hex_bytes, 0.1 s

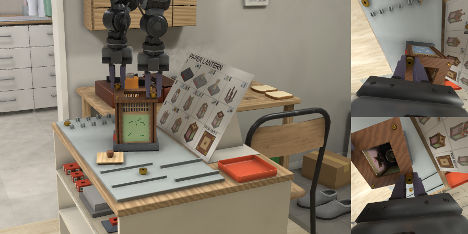R -62 402 1488, 0 100 0, 100 0 3, 22. L -183 401 1586, 0 100 0, 100 0 3, 22. Base. Camera 1362, 0 31 95, 100 -2 0

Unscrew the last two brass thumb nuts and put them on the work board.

8008008007FE80052BFF27FA7FD7FF7FF80152BFEE800800800
